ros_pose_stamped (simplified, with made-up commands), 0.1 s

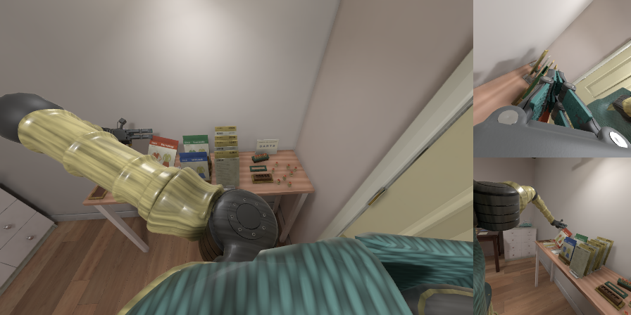R 577 -746 265, -97 -25 -6, -24 83 50, 0. Head -85 41. Camera 58 -85 713, 7 -75 -66, -100 -9 0
pose: {position: {x: 0.5773, y: -0.7458, z: 0.2646}, orientation: {x: 0.274, y: -0.673, z: -0.093, w: 0.680}}
gripper: {position: 0.0004}
head: {pan: -1.482, tilt: 0.716}

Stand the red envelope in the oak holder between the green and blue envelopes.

pose: {position: {x: 0.5762, y: -0.7297, z: 0.2827}, orientation: {x: 0.208, y: -0.674, z: -0.056, w: 0.707}}
gripper: {position: 0.0000}
head: {pan: -1.479, tilt: 0.716}
